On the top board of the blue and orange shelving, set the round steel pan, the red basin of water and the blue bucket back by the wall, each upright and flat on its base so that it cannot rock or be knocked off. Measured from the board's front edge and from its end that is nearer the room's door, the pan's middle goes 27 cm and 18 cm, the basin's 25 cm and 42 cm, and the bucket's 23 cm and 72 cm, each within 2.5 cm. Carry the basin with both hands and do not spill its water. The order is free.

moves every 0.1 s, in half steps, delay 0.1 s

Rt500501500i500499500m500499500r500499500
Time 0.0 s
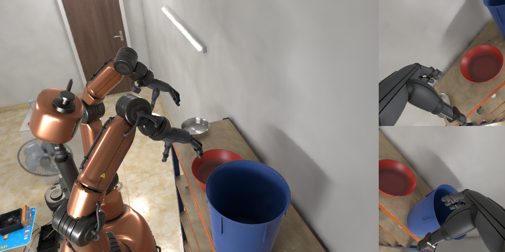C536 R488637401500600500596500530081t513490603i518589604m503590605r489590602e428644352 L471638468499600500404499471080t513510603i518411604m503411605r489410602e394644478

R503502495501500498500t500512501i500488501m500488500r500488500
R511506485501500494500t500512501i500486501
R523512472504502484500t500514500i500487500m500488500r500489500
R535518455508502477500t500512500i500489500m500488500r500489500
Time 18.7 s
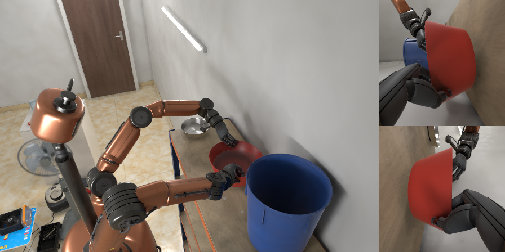C536 R538706439558579521502473596000t513532604i517541605m504542604r487542603e452649366 L539706489569569478503527596000t514466602i518456605m502457605r490456602e438673502

R531508511500506500500r505488494e522510526 L536512514
R519516504501506498500e518508517 L520520509501502498500
R504520500501504498500 L506520506
R498518496 L497518501
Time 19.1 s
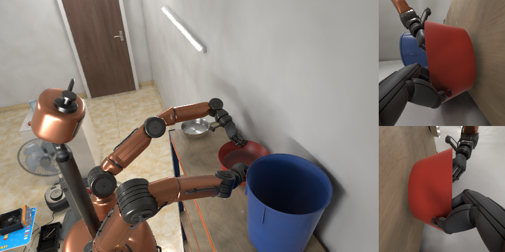C536 R545710442558579519505473596000t513532604i517541605m504542604r488542603e458651371 L548709492568570476506527596000t514466602i518456605m502457605r490456602e450686501

R496510495 L495512501500498500500
R496506495 L495506501
hold
hold
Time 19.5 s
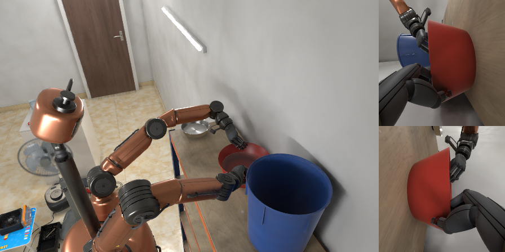C536 R545712442559578519505473596000t513532604i517541605m504542604r488542603e459652371 L548712492568569476506527596000t513466602i518456605m502457605r490456602e450687501

Rt505532482i498481490r504487492
hold
R501506498t503525488i499486493m500495497r502492496 L499506502t501479490i499515493m502509495r500502499
R499504497t501509497i499495498m500498499r501496499 L499504502t500492497i500505498m501503498r500501500
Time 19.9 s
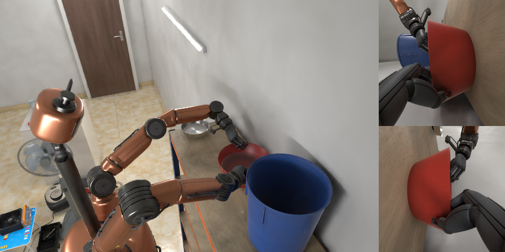C536 R545712442559578519505473596000t513532604i518541605m504542604r489542603e459652371 L548712492568569476506527596000t513466602i518456605m502457605r490456602e450687501

Rt500499500i500501500m500501500r500501500 L499502502t500501500i501499500m499499500r500499500
R502502497t500497500i501505501m500503500r500503500 Lt500503500i501497500m499497500r500497500
Rt500495500i500507501m500505500r500504500 Lt500505500i500496500m499495500r500496500
Rt501488500i500516500m500513501r500514499 Lt500514501i500488499m499485500r500490500
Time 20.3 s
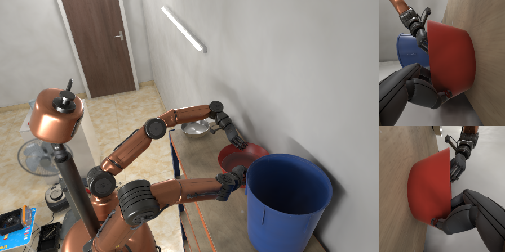C536 R545713442559578519505473596002t512529604i517543606m505544604r488545603e459652371 L548713492568569476506527596001t513468603i518453605m502455605r489454602e450687501

R500500500t501492500i500515500m499513501r501515498 L500500500t500510501i500486499m500487499r500490500
Ri500509499r502509498 Lt500506501i500492500m501492500r500491500
Ri500502499m499503500r501504500 Li500498501r500496500
Rr501500500 L498498499t500501501m501500501
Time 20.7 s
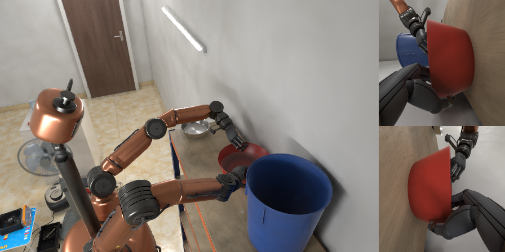C536 R546713442559579519506473596025t513520604i517559606m504558605r489559602e459652371 L548713492568570477506527596025t513479604i518441605m502441605r489443602e450687501

hold
Rr500499500 Lm500501500
hold
R498494499 L499490502t500502500i500498500m500498500r500498500
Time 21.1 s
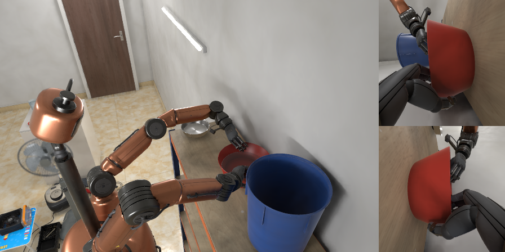C536 R545713442559579519506473596025t513520604i517558605m503558605r490559602e459652371 L548713492568570477506527596026t513480605i518442605m503441606r489441602e450687501

R499484495 L499478506m500498500
R497464489 L499456511496496500500
R497442482 L496432519490490501500
R488430477501500498500 L483430530486484504500
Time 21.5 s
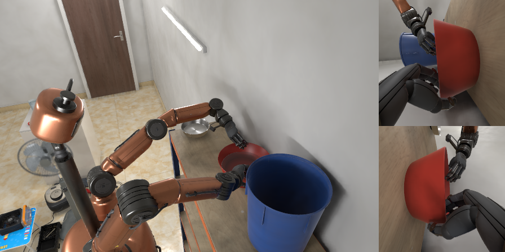C536 R545709441559578519506473596025t513520604i517558605m503558605r489558602e457651371 L548708494568569477504528596029t513481605i518440606m503440605r489440602e451687501

R468430475504500498500 L460454542481480505500
R448438475505500496500 L438476552477476508500
R429448475503500495500 L423492558474474508500
R419456477506500494500 L418500559474474508500
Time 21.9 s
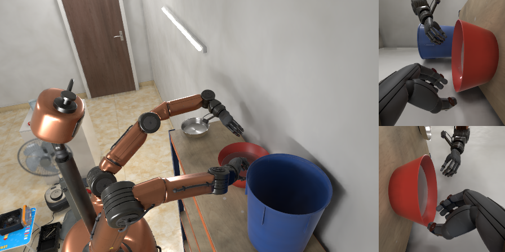C536 R540695436561577521505470595025t513520604i517558605m503558605r489558602e448647365 L541698503569569477489540591029t513482605i518440606m503440605r489440602e441679506

R417460476506498494500 L418504559474474508500
R423466477506498494500 L420504556474474508500e420458507
R431470479505500496500 L421504554477472508500
R447474484504500498500 L421504554477472508500
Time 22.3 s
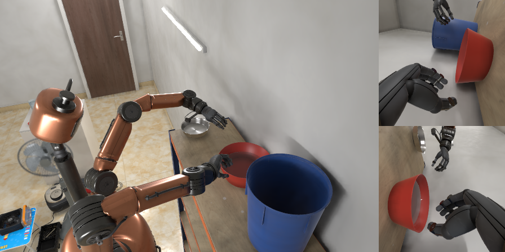C536 R522686431564573524503466594025t513520604i517558605m503558605r489558602e434646351 L524698516569569478469556577029t513482605i518440606m503440605r489440602e421669510

R465482489502500497500 L422504552476472505500
R480492495 L423504550476472505500
L424504549478470506500
R500498500 L424506544479470504500
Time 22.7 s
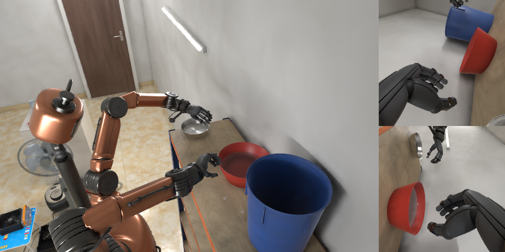C536 R514682429566571525502464593025t513520604i517558605m503558605r489558602e427647344 L506699527571568481452566558029t513482605i518440606m503440605r489440602e406661508

L425510542479470504500
L425514542479470504500
L425518542480470502500
L426522541480470502500
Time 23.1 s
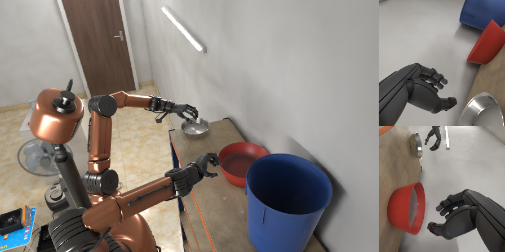C536 R514681429566571525502465593025t513520604i517558605m503558605r489558602e426647344 L490701537572568487439571534029t513482605i518440606m503440605r489440602e396656503

R500500500 L433524537482472503500
L445520531485476503500
L465514521490484501500
L480508511495492501500
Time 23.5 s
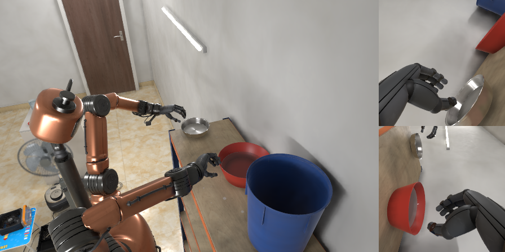C536 R514681429566571525502465594025t513520604i517558605m503558605r489558602e426647344 L476706545573568493433573510029t513482605i518440606m503440605r489440602e391653499

R500500500
hold
hold
L500510500
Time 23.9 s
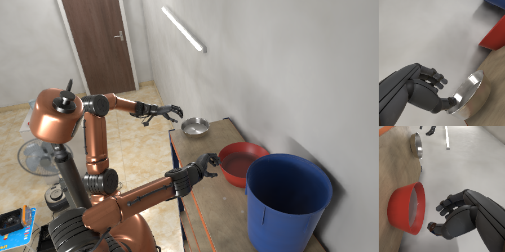C536 R514682429566571525502465594025t513520604i517558605m503558605r489558602e426647344 L473707547573568494432573506029t513482605i518440606m503440605r489440602e391653499

L500522500
L504538500
L512550500500498500500
L514552499
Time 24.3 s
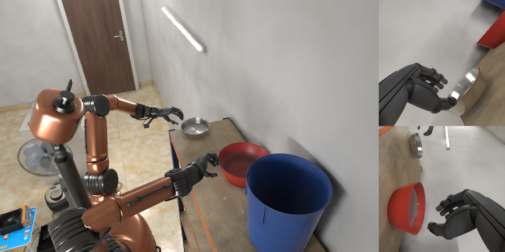C536 R514682429566571525502465593025t513520604i517558605m503558605r489558602e426647344 L473711547573568494432573506029t513482605i518440606m503440605r489440602e391654501

L513544498
L508530498
L505518499
hold
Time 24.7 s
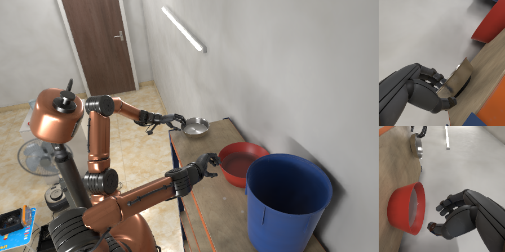C536 R514682429566571525502465594025t513520604i517558605m503558605r489558602e426647344 L476721546573568495432573506029t513482605i518440606m503440605r489440602e394658506

hold
hold
Lt500495500i500506500m500505500r500505500
hold
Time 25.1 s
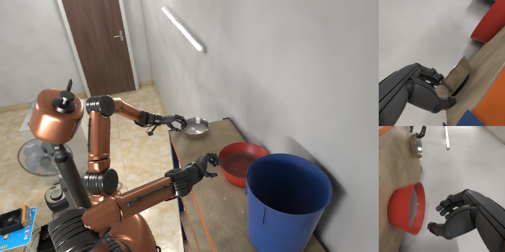C536 R514682429566571525502465593025t513520604i517558605m503558605r489558602e426647344 L476722546573568495432573506028t513481604i518440606m503440605r489440602e394658507

Lt500495500i500506500m500506500r500505500
Lt500496500i500506500m500506500r500505500
Lt500496500i500506500m500506500r500505500
Lt500496500i500506500m500506500r501500500
